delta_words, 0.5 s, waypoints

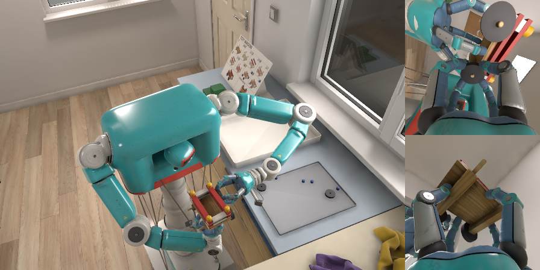R -32 900 591, 0 -100 1, 48 -1 -88, 93, tips 0 -53 123, 39 0 123, 0 53 123, -41 0 124. L 4 898 658, -87 0 -48, 45 -39 -81, 38, tips 0 25 122, 25 0 122, 0 -26 122, -27 0 122. Base. Camera 1203, -4 68 73, 100 6 0

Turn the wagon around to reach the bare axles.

R right 0 tipaway 0 close 15t500542490i451501471m500445480r549501471 L left 5 down 1 near 3 tipaway 0 close 15t500491497i487501495m501514495r512501496 B500500500
